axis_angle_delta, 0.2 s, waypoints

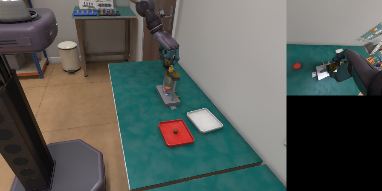R 587 -17 151, 0 0 -100, 72 -69 0, 20, tips 15 29 124, 24 63 126, 6 63 125, -10 40 65, -21 40 59. Base. Camera 306 -677 485, 21 78 -59, 97 -23 5

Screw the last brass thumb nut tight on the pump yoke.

position: -0.1 -0.1 -0.1; rotation: 0.00 0.00 -1.00 20.5; gripper: 0.4; thumb: 0.2 1.7 -0.5; index: -0.2 -1.1 -0.3; middle: 0.0 -0.8 -0.3; ring: 0.0 0.0 -0.3; little: 0.1 0.0 -0.3
base: 0.0 0.0 0.0
